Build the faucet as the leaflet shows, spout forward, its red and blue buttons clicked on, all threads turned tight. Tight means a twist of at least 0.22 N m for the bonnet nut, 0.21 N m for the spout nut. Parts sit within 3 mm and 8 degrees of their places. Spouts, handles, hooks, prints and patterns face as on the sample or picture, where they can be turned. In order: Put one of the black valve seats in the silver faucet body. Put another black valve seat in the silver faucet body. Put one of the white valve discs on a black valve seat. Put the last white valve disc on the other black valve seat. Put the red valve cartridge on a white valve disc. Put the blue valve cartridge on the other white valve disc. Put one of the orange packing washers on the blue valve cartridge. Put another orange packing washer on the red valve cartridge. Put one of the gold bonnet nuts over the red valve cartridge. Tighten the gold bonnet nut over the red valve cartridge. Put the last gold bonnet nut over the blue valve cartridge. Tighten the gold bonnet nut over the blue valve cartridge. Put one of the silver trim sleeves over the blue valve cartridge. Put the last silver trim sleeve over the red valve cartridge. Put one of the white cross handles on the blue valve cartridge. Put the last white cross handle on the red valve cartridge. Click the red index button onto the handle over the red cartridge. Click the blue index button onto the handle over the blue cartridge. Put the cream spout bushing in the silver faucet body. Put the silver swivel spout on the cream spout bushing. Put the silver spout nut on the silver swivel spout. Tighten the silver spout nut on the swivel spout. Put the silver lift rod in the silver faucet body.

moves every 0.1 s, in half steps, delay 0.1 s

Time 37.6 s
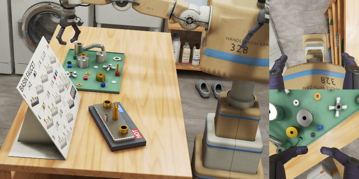C529 R441709726500600499435500424026t500479630i500521631e501645707 L633655628500600499401500512126t500575646i500426647e689591661

hold
hold
hold
hold
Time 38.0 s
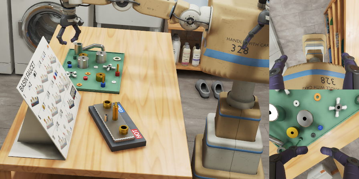C529 R441709725500600500435500424026t500479630i500521631e501646707 L633656626500600500401500512126t500575646i500426647e688591661

R506496501
hold
hold
hold
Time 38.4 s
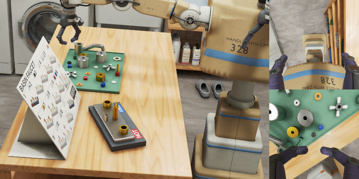C529 R441709725500600500435500424026t500479630i500521631e501645707 L633656627500600500401500512126t500575646i500426647e688591661

R507508502
R510522503
R508534501
R506540501
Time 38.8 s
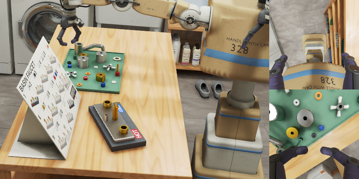C529 R442713725500600500435500424026t500479630i500521631e501648707 L633656627500600500401500512126t500575646i500426647e688591661

R504546502
R504550502
R504550502
R506546501
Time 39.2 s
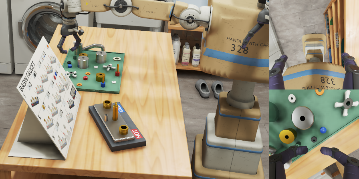C529 R441724725500600500435500424026t500479630i500521631e500656707 L633656627500600500401500512126t500575646i500426647e688591661

R506540501
R506536501
R504526502
R504516502
